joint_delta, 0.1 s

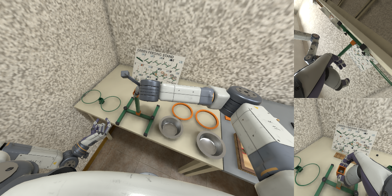R joints 75 13 -84 112 31 -86 119, 506 118 1092, 14 49 -86, 97 -23 3, 22, tips 15 27 124, 23 65 125, 6 64 125, -10 43 56, -22 42 51. L joints 46 78 -124 116 -106 -74 57, 373 301 970, 98 13 15, -13 99 -1, 38, tips 15 -20 124, 23 -73 126, 6 -73 125, -10 -40 66, -22 -40 59. Torso joints 791. Base. Head 8 49. Camera 127 10 1499, 65 9 -76, 13 -99 0

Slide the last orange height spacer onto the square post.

R494501496498492504501485t500515496i499494498m500491496r500500500l501499501 L500500500500500500500499t500499500i500499500m500499500r500500500l500500500
